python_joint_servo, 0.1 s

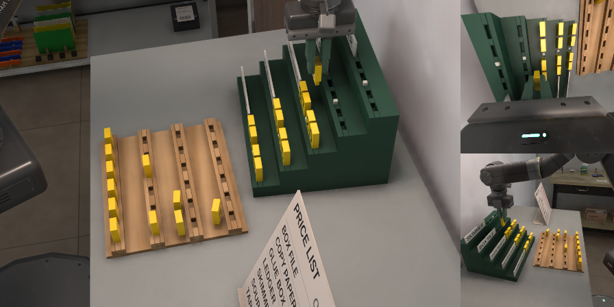R joints 26 56 44 0 80 94, 642 -351 199, -1 0 -100, -87 49 1, 11. Torso joints 527. Base. Camera 49 -1020 901, 36 60 -72, 82 -57 -6
arm.servo_j([0.446, 0.983, 0.769, -0.005, 1.395, 1.634])
arm.gripper.move(0.011)
torso.move(0.527)
base.move(0.000, 0.000, 0.000)

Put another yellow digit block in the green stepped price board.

arm.servo_j([0.426, 1.049, 0.645, -0.003, 1.452, 1.661])
arm.gripper.move(0.000)
